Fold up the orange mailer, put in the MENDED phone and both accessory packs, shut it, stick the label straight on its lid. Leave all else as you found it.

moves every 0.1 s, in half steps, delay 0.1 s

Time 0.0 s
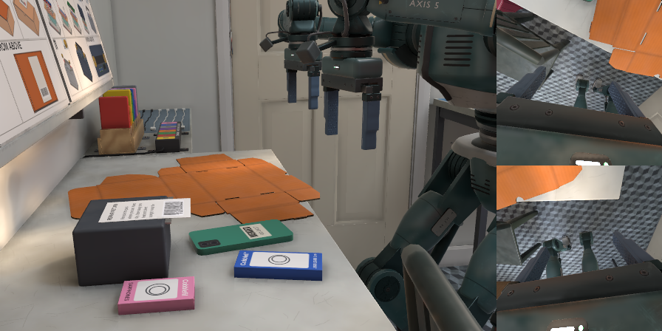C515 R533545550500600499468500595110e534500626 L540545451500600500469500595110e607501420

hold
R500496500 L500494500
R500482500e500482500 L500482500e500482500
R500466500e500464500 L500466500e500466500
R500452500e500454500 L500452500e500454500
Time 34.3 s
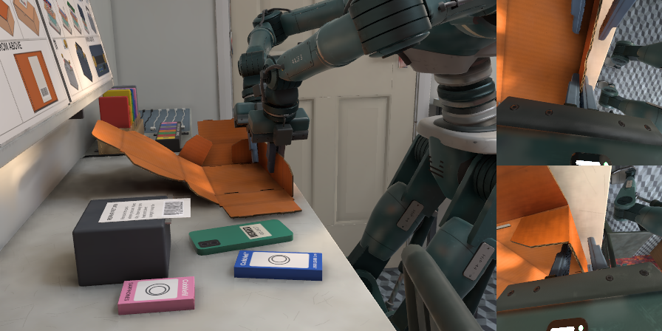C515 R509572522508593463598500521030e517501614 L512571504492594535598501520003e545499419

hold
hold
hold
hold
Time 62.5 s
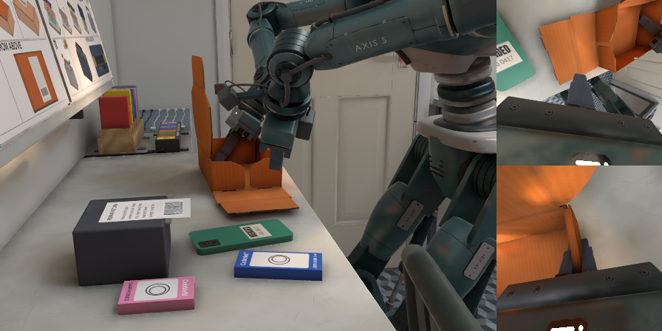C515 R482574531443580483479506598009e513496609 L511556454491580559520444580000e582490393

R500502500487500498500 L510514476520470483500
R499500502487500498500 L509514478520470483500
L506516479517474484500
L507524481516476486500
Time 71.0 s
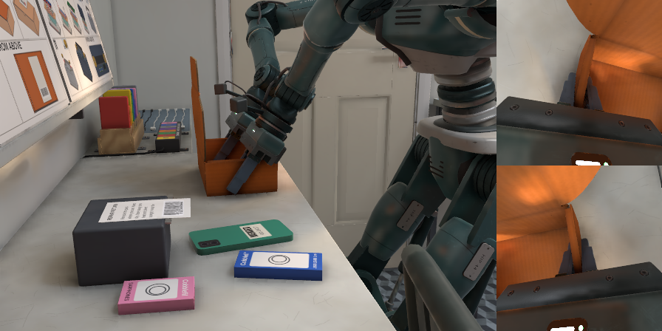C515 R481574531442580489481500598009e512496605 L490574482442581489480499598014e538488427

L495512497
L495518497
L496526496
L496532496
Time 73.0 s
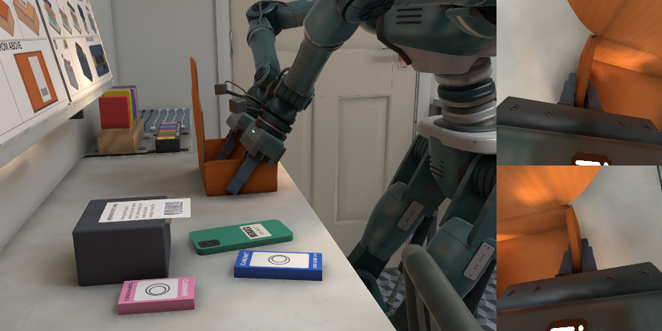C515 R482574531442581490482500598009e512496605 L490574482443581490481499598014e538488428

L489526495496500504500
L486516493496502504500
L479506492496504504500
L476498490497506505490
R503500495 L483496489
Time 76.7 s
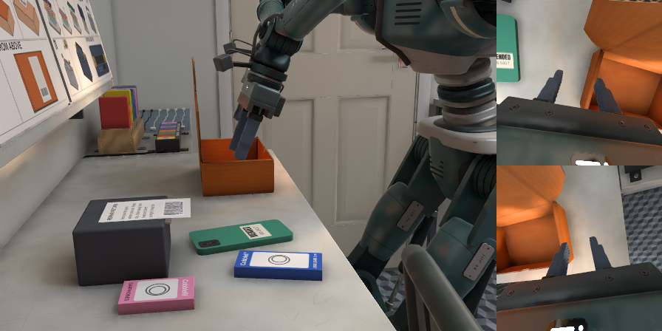C515 R496552547457589486485508598036e524484628 L494555471465593494483500599060e549473415

R508498520496498498500e522484520 L502520387506484470500e537508465
L499526388507486472500e533516469
L503530390506488474500e525522477
L502530392506490479500e520524481
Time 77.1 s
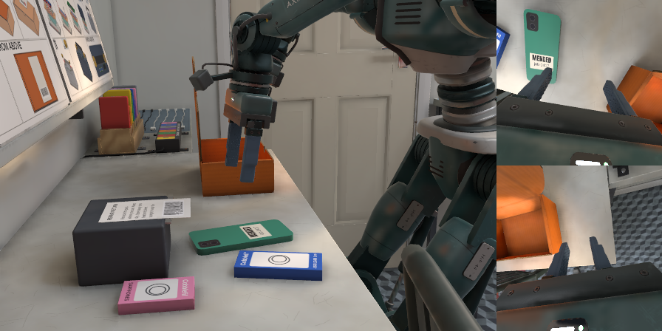C515 R499550554459589481482513598036e532482637 L495559444489599497471500596090e559476406

L502530401504490482500e512522488
L500520437
L501508476
hold
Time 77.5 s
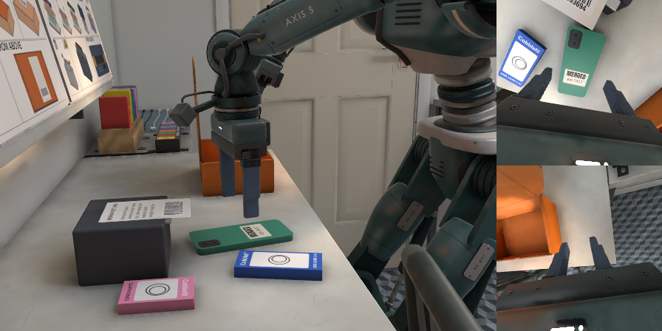C515 R499550554459589481482513598036e532482637 L496564428500600500466500594090e561479404

hold
L499500502
hold
L499498502
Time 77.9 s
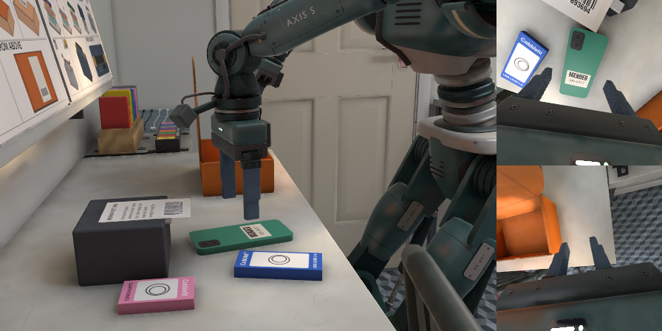C515 R499550554459589481482513598036e532482637 L496564428500600500466500594090e561479404

R503500499
hold
hold
hold
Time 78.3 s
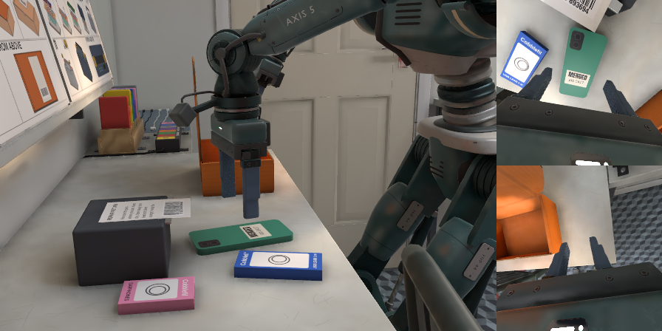C515 R499550554459589481482513598036e532482637 L496563428499600500466500594090e561479404

L501522503500502500500
L503542504500504500500
L503548504
L501542503500502500500
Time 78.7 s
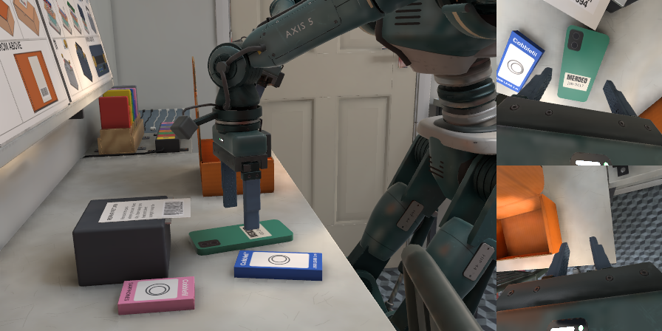C515 R499550554459589481482513598036e532482637 L496569428500600500468500595090e560481404

L502538501
L500532500
L500518500
L500506500
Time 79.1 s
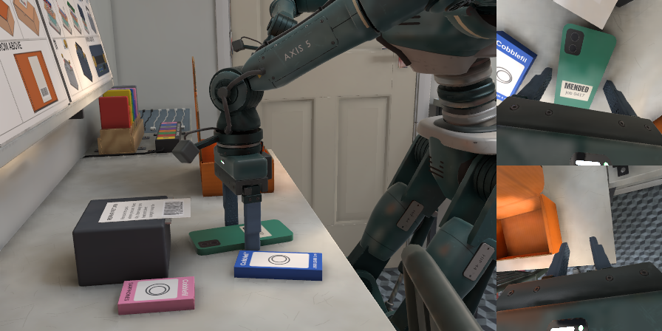C515 R499550554459589481482513598036e532482637 L496576429500600500468500595090e558486405

hold
L500502500500500500473
hold
hold
hold
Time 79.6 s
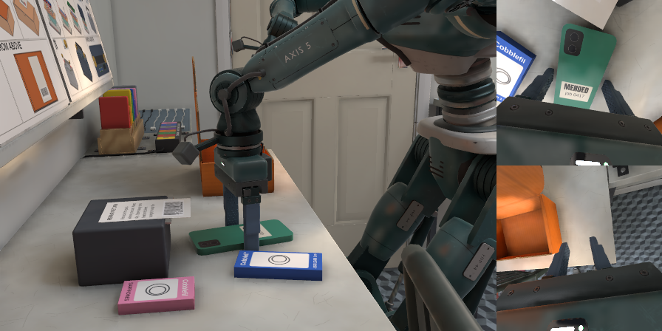C515 R499550554459589481482513598036e532482637 L496576428499600500469500595080e558486405

hold
hold
L500498500
L500482500
L500464500500500500490e504478497
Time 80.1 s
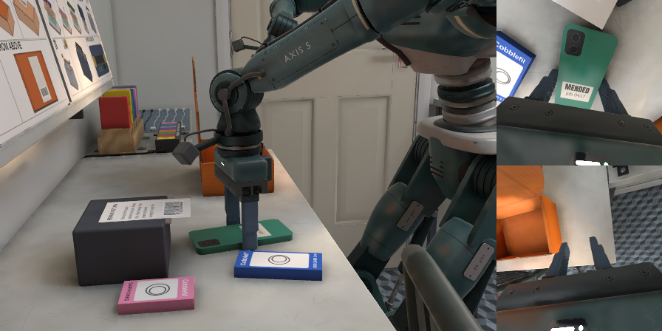C515 R499550554459589481482513598036e532482637 L496576429500600500469500595070e558486405

L498454499
L498456499
L500472500
hold
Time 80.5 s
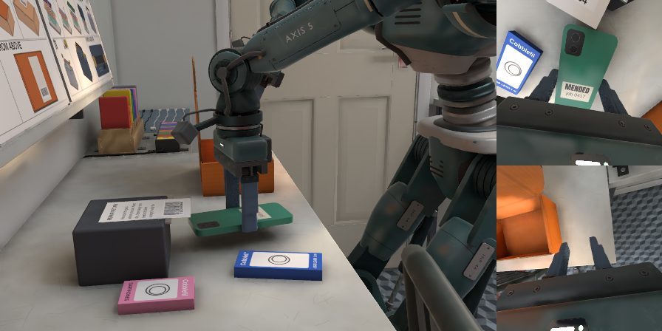C515 R499550554459589481482513598036e532482637 L496568428500600500469500595069e560482404

L500498500
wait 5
L501500498
hold
hold
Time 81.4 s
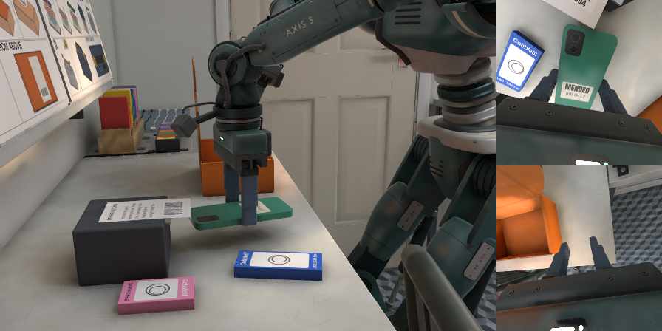C515 R499550554459589481482513598036e532482637 L496567428500600500469500595069e560481404

hold
L513482533500484500500
L526466564500470500500
L531462578500464500500
L526466573501462498500e490472511
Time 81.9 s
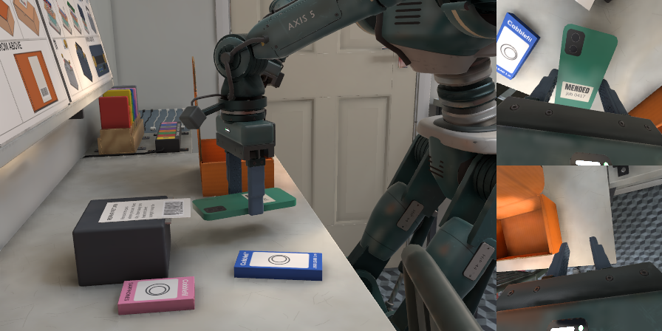C515 R499550554459589481482513598036e532482637 L499563437499600500455500590069e560478404

L521470571501462498500
L516472568500464500500
L514476567500464500500
L510480565500462500500
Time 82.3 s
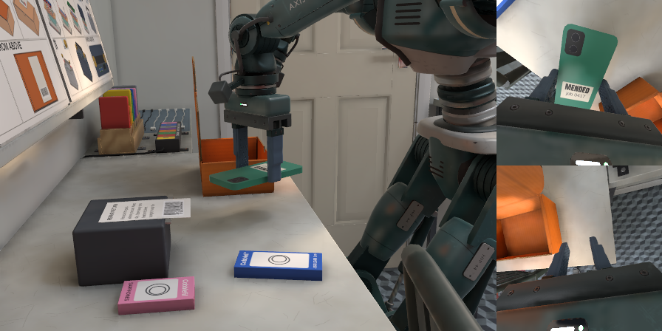C515 R499550554459589481482513598036e532482637 L503557450500600500435500576069e558474407

L507484563500462500500
L503484562500464500500
L502486563500464500500e467488535
L499490564502462501500e468484538
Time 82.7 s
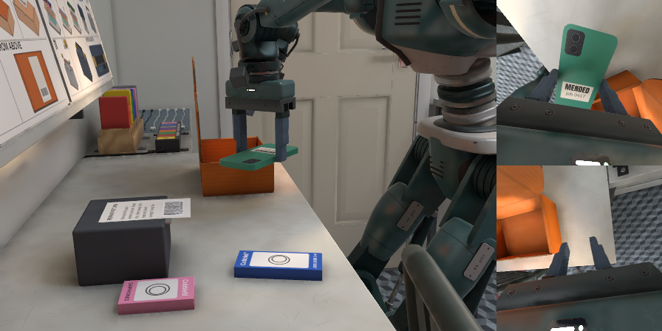C515 R499550554459589481482513598036e532482637 L505554464500600499417500556069e552472412

L494492566502462501500
L491496567501464498500
L488498570500464500500
L482500573500462500500
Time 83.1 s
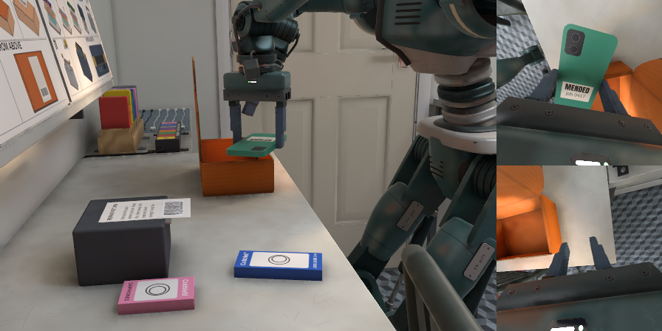C515 R499550554459589481482513598036e532482637 L504552478500600500405500531069e544470421

L475502577500462500500
L470508579500464500500e460508572
L462514577499466502500e464508578
L460524572501468503500
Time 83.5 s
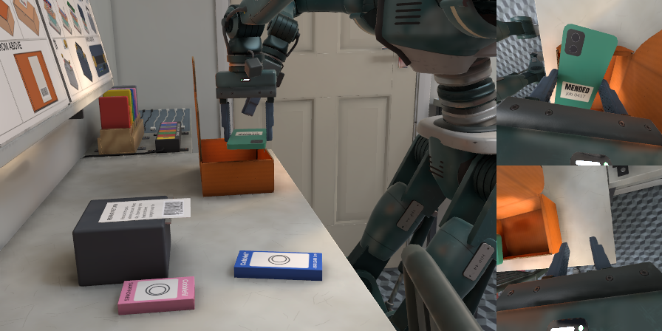C515 R499550554459589481482513598036e532482637 L499553494501600499400501504069e535471435

L471546550502480501500
L482564527502492501500
L490576511
L496574507
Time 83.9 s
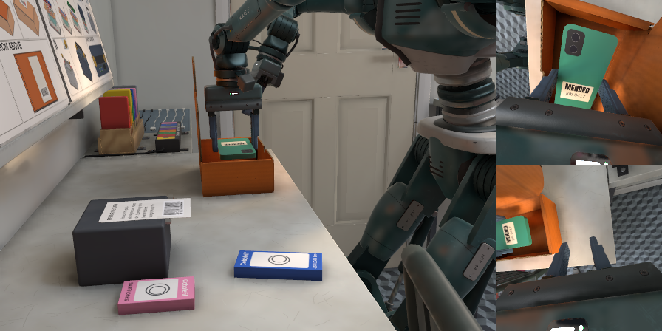C515 R499550554459589481482513598036e532482637 L492562505500600500401500488069e530478447

L498558504e494532517
L500538500498500499514
L500516500
L500504500500500500500
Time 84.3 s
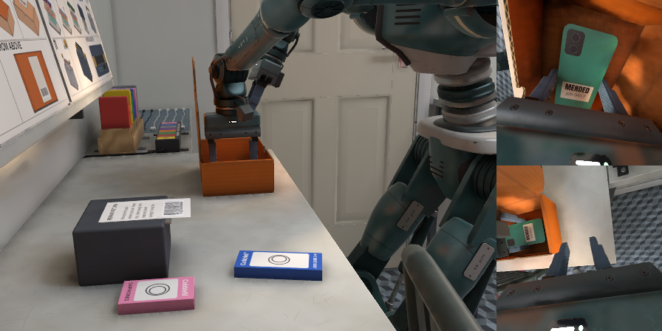C515 R499550554459589481482513598036e532482637 L491575506500600500401500488071e529486451

hold
hold
hold
L503464499
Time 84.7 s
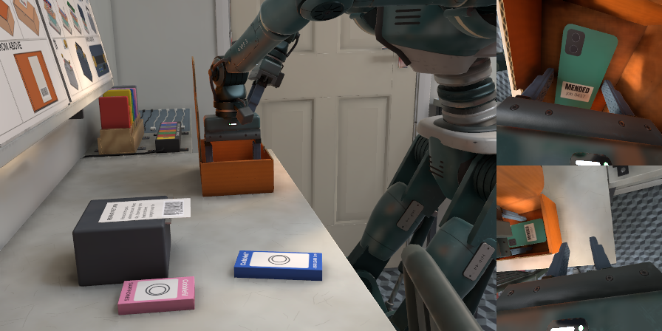C515 R499550554459589481482513598036e532482637 L491576506500600500401500488083e529486451

L503426499
L503408499
L508416493500502500486e510444480
L518438469500514500500
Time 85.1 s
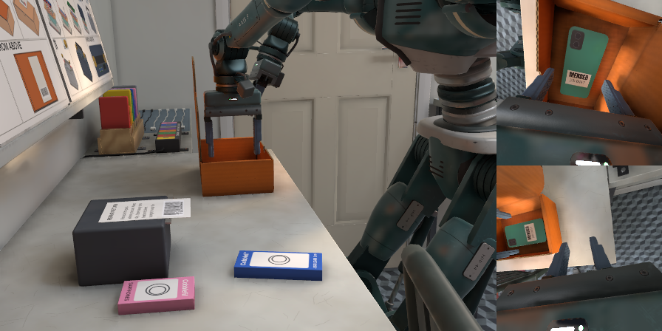C515 R499550554459589481482513598036e532482637 L492559506500600500401500489079e530476447

L527462440500524500500
L533482420500532500500
L534492414500536500500
L532498413499538497500e541490426
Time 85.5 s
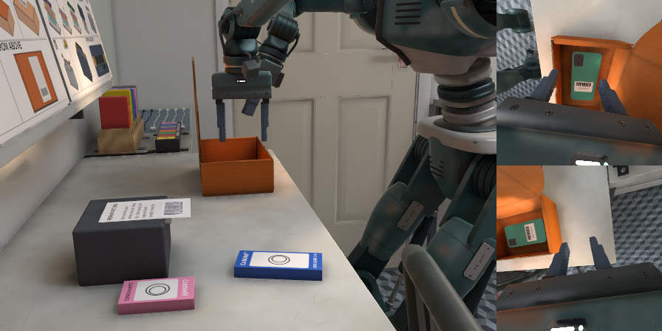C515 R499550554459589481482513598036e532482637 L498553493499600500400499507069e535472436

L526500417499538497500
L521502421500538500500
L518504424500538500500
L514506427498538499500
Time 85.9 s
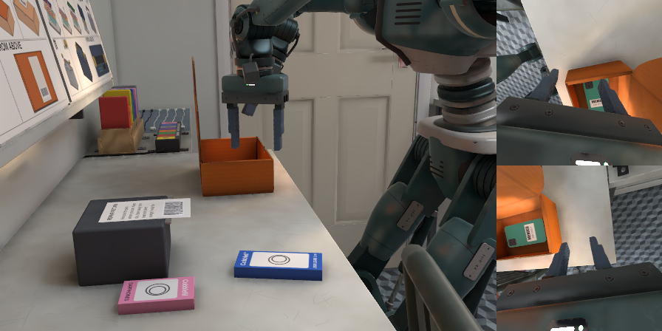C515 R499550554459589481482513598036e532482637 L504554473500600500408500538069e547471418

L512506430498538499500
L510506431500538500500e540502460
L509508433500538500500e537504465
L506508434500538500500e535504470
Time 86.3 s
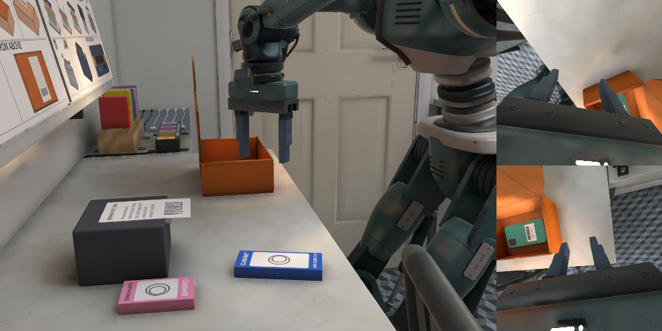C515 R499550554459589481482513598036e532482637 L506555460500600500420500560069e553472411

L505510436500538500500
L502508436500538500500
L504508437498538499500
L502508436498540499500
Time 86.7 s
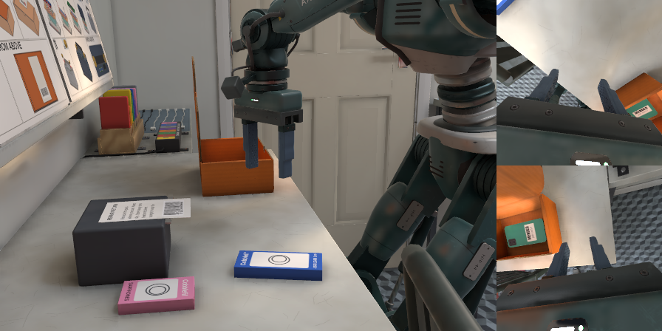C515 R499550554459589481482513598036e532482637 L507557447500600500439500580069e561474404

L503510435500540500500
L501510434500538500500
L502510432500538500500
L501510429500538500500e527502486
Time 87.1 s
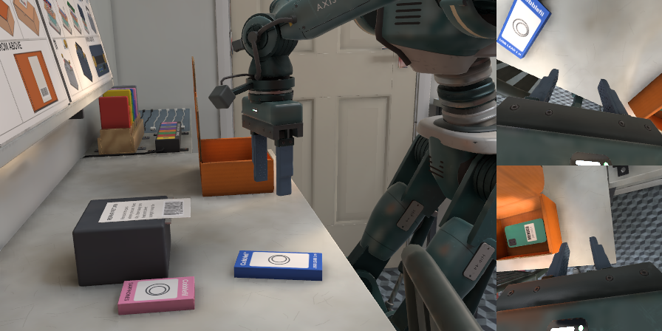C515 R499550554459589481482513598036e532482637 L508559432500600500465500594069e569476399

L501510425500538500500
L501510422500538500500
L503512417500538500500
L501514411499540502500
